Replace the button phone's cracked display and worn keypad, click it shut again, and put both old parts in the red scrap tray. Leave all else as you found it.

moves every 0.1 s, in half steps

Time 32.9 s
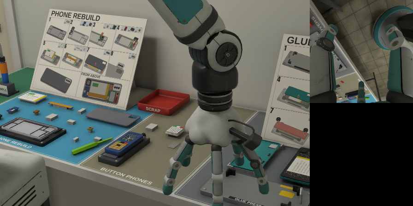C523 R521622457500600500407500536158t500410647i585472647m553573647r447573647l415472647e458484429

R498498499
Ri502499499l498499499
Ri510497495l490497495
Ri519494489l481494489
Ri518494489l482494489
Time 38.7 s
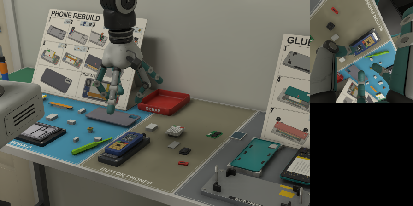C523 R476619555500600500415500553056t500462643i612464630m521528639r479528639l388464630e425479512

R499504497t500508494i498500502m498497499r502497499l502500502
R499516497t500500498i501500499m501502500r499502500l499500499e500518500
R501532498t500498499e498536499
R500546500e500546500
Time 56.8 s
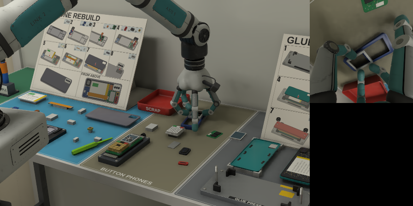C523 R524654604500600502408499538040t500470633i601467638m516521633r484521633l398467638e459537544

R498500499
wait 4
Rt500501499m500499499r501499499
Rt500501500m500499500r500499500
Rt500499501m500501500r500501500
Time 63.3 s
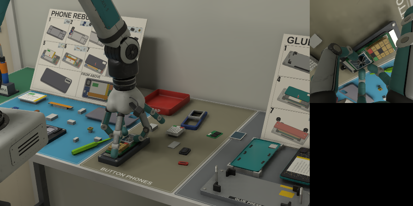C523 R475652562500600500416500554033t500474634i613463629m512520634r487520634l388463630e435503524

Ri494502505m502498496l506502505
Ri494502505r499498498l506502505
Rt500503499i494502505m501498500l506502505
Ri494502505r499499500l506502505
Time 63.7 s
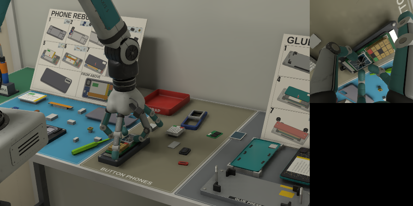C523 R475652562500600500416500554034t500474632i606466635m514520632r486520632l394465635e435504524

Ri494502505l506502504
R500496500i495502503l505502503
R500492500
R498486499m500498499l502501502
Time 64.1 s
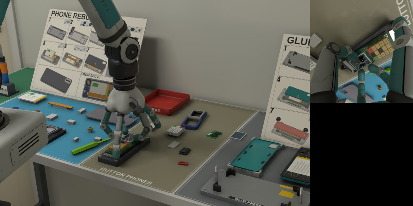C523 R475651562500600500416500554034t500474633i599468640m514520632r486520632l401468640e435503524

R499482497i498500501
R499482497
R499484497
R498488499l499500499
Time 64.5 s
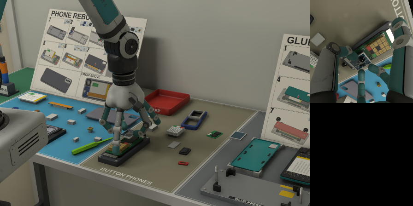C523 R475648562500600500416500554034t500474633i598468640m514520632r486520632l402468641e433502522

hold
R501498498
Rl501500500
hold
hold
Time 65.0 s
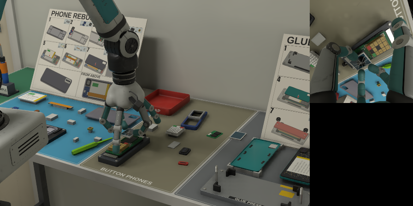C523 R475648562500600500416500554034t500474633i597468641m514520632r486520632l402468640e433501522

R501480503
R503460509500502500500t500502498i501500500l499500500
R514452532498512499500i501500499
R526456557498524499500i502500499l498499499
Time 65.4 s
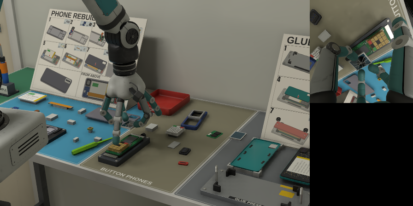C523 R476642564500600500417500555034t500474633i598468640m514520632r486520632l402468640e430500520

R534472577500534500500t500502499
R539490588500538500500i502499499
R542498590500544500500l499500499
R543500593499546497500l499500499
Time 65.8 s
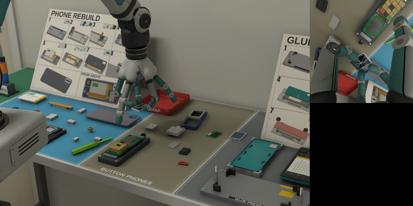C523 R485638584500600499437501578034t500474633i600467639m514520632r486520632l400467639e435505529

R543498593499548497500i501500499
R541498592501548498500
R541498592501548498500
R541500592500548500500
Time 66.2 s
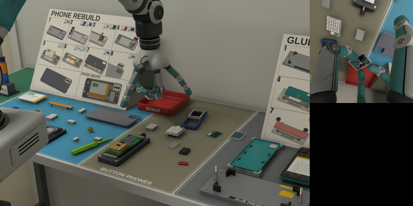C523 R493638602501600498464502593034t500474633i601467638m514520632r486520632l400467639e441516541

R541502592500544500500
R541506589501540498500
R535520575501532498500
R526536557501524498500
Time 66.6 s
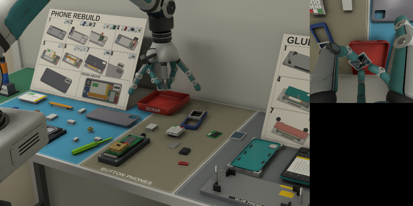C523 R502640623500600496498504600034t500474633i601467638m514520632r486520632l400467639e447532552

R514540532501514498500
R506532512
R502516501
hold
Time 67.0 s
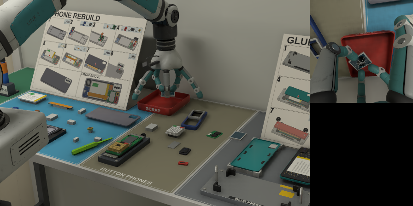C523 R504647628500600496504504600034t500474633i601467638m514520632r486520632l400467639e449540556

R499498497
hold
hold
hold
R500514500m500499499r499500500l499500499
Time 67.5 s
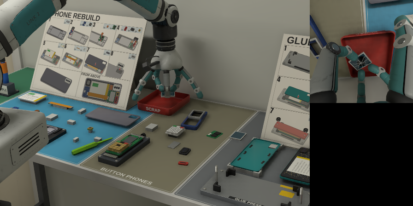C523 R504647628501600497504503600034t500474633i601467638m514520632r486520632l400467639e449540556

R500532500503498499500i501499499l498499499
R500538500504498498500t500501499i502499499
R500532500l498499499
R498524499i502500499l499500499
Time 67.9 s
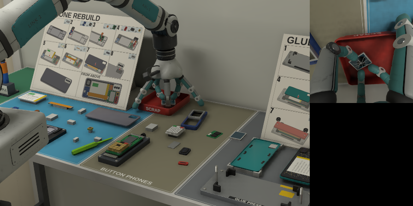C523 R504655628502600498503502600035t500474632i603466637m514520632r485520632l397466637e450543557

R498516499i501500499r501499500l499500499
R499508497l498500499
R499504497
hold
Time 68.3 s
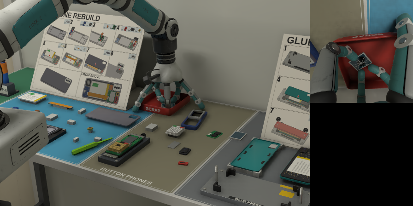C523 R504657628502600498503502600035t500474632i604466636m514520632r485520633l395466636e450545557

hold
Rt500501500i501500500l500500499
Ri501500500m500499500l500500499
Rt500499500i499500500m500501500r500501500l499500500
Rm501501500r499501500l499500500
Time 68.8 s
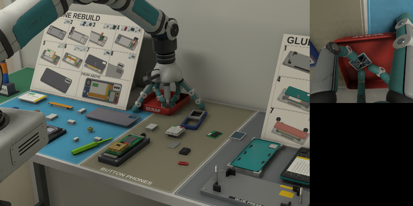C523 R504657628502600498503502600035t500473632i604466636m514520632r485520633l394466635e450545557

Rt500498500i499500500
Rt500498500i502500499m502502500r498503500l500499500
Rt500497500m502503500r498503500l500500499
Rt500498500i504499497m502503500r498503500l497499498
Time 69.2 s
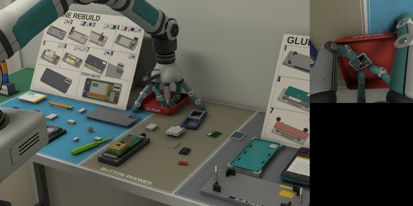C523 R504657628502600498503502600041t500471632i606466635m516522632r483523633l395466636e450545557

Ri505498496l495498496
Ri506498495l494498495
Rm501501501
Ri503499497l498499498
Rl497499497
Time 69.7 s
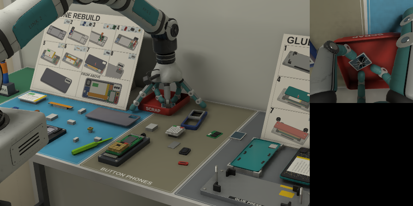C523 R504657628502600498503502600044t500470632i611464630m517524633r483524633l390464632e450545557

hold
hold
R501474498t500499500m501501500r499501500
R499448497
R494422488500498500500
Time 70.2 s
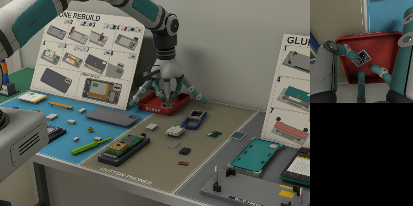C523 R504652628502600499503501600045t500469632i613464629m518525633r482525633l389464631e449542556

R485414473500492500500
R474428443500482500500
R461458415499472502500
R454482401499466502500
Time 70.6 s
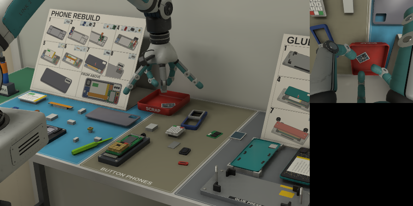C523 R499638617502600499491501600046t500469632i613464629m518525633r482525633l389464631e444525547

R451494398502462501500
R451498395501458503500
R451498395499456502500
R451498395499454502500
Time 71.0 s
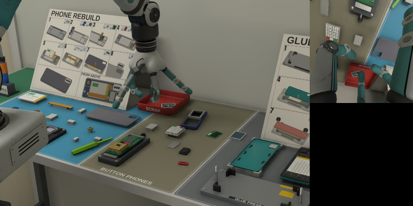C523 R489638595501600500461500592046t500469632i613464629m518525633r482525633l389464631e437510534

R451498395499454502500
R452498397499456502500
R451500398499458502500
R449500397499460502500
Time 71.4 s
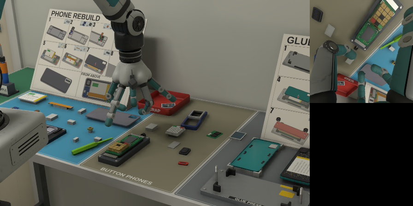C523 R479638573501600501433500574046t500469632i613464629m519525633r482525633l389464631e430500522

R451502398499462502500
R459516408497468501500
R465534425497474501500
R479540454
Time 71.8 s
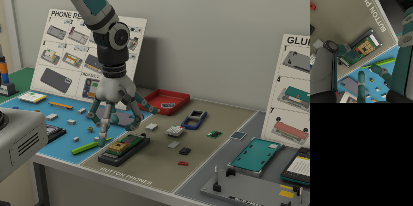C523 R469641553500600500417500555046t500469632i613464629m519525633r482525633l389464631e425496513

R492536480500496500500
R499522494
hold
R500500500500500500500
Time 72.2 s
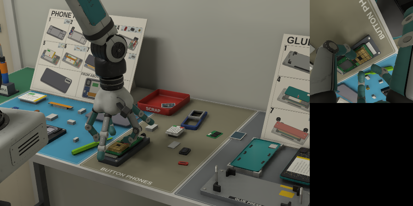C523 R468647551500600500416500554046t500469632i613464629m519525633r482525633l389464631e428497515

hold
hold
R500508500
R500516500
R500518500
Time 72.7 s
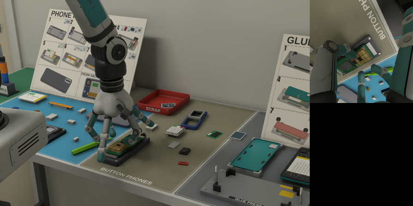C523 R468649551500600500416500554046t500469632i613464629m519525633r482525633l389464631e429498517

R500516500
R498512499
R499508497
hold
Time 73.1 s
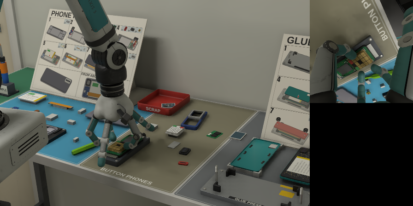C523 R468652551500600500416500554046t500469632i613464629m519525633r482525633l389464631e431500518

hold
Rm499499500r501499500
Rt500504500m497496500r503496500
Rt500507500m495493500r505493500
Rt500510500m493491500r507491500
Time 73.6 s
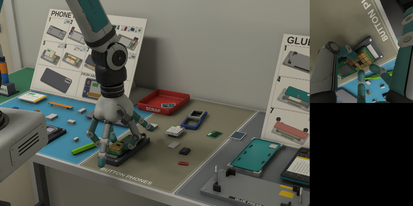C523 R468652551500600500416500554039t500472633i613464629m516522633r484522633l389464631e432500518

Rt500501500m498498500r502498500
Rt500502498i498500502m500499498r500499498l500500499
Rt500503497i495501504m500498496r499498496l503501503
Rt500506497i494502505m499497497r501497497l505502504
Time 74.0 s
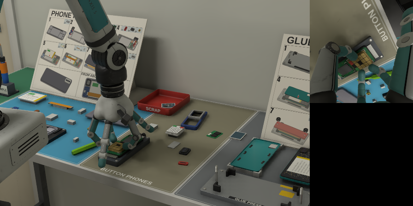C523 R468652551500600500416500554036t500473632i610464632m514521632r485521632l392465633e432500518

Rt500506498i494502505l504501503
Ri494502505l503501503
Ri494502504m499496499r501496499l505502504
Ri494502504
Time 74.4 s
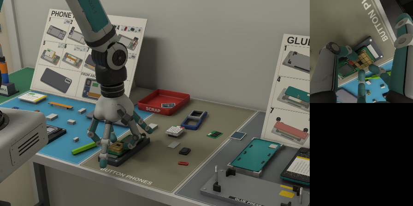C523 R468651551500600500416500554036t500473633i602467637m514521633r486521633l397467638e431500518

R498498499i494502504l502500501
R500494500
R500488500i496501503
R500482500
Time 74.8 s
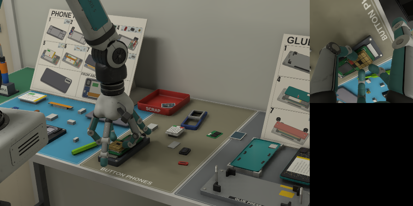C523 R468650551500600500416500554036t500473633i598468641m514521633r486521633l401467641e431499518

R498480499
R498482499
R499490497
R501496498
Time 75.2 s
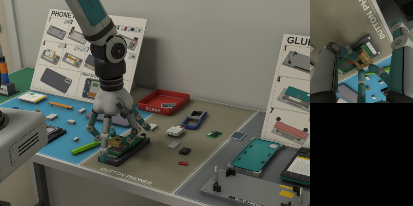C523 R468647551500600500416500554036t500473633i596469642m514521633r486521633l401467641e428498516

hold
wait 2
Ri499500500m501496498r500496498
hold
R501500498
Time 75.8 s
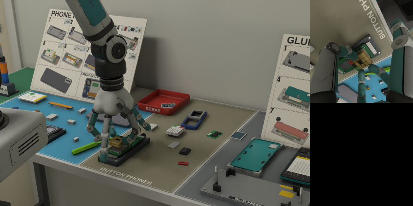C523 R468647551500600500416500554036t500473634i595469642m514521633r486521633l401467641e428498516

hold
hold
hold
R502478501
R505458511500502500500i501500500m501497499r499497499l495499496
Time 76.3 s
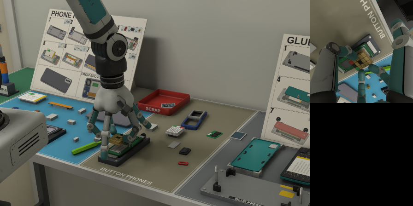C523 R469644552500600500416500554036t500473634i595469642m514521633r486521633l401467641e428497515

R515454535500510500500i502500499l494499496
R527462560500516500500t500505497i503499499
R536476581498522499500i503499498l494498496
R541490592498526499500
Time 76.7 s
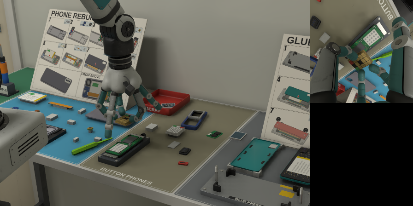C523 R475638566501600499424501565036t500473634i599468640m515521633r485521633l396467637e427497517

R542498594500530500500i502500499
R543500593500532500500l498499498
R541498592499532497500i501500499
R541498592499534497500m500497499
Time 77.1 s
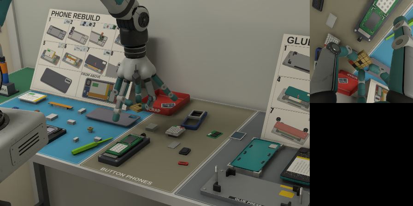C523 R484638587501600498441503581036t500473634i600468639m515521633r485521633l398467638e434505529

R540498593501534498500i501499499
R543500593500534500500
R543500593500532500500
R543498593501532498500
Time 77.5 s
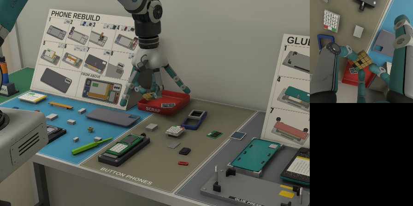C523 R493638607501600496463504593036t500473634i601467638m515521633r485521633l398467638e440516541

R541498592499530497500
R540502590499528497500
R536514581501522498500
R531526568501518498500
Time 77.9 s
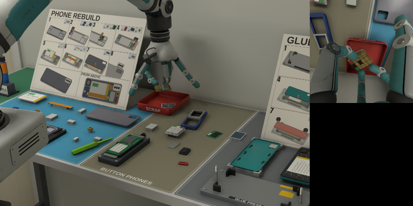C523 R500639624501600495480505598036t500473634i601467638m515521633r485521633l398467638e446532553

R519532540501510498500
R507530517503504499500
R502516501
hold
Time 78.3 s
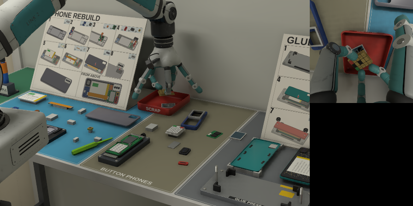C523 R503646630501600496486504599036t500473634i601467638m515521633r485521633l398467638e448541557

R499498497500500500500
hold
hold
R498514496
